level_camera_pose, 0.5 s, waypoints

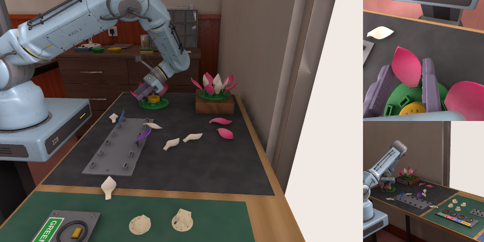R -166 280 803, -76 54 -35, -40 3 91, 42. Camera 324, 0 44 90, 100 0 0
R459570451424554465460503591042

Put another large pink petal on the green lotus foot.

R461566451424554464459502591042
